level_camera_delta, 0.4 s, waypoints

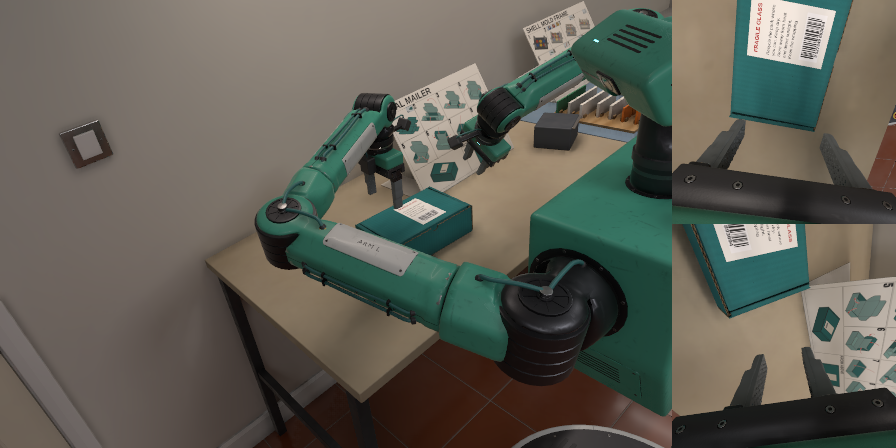R 246 584 1120, -14 82 55, -48 -54 69, 40. L 16 581 1018, -1 100 1, 56 2 -83, 86. Base. Camera 1543, -9 53 84, 99 17 0

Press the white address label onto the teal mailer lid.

done
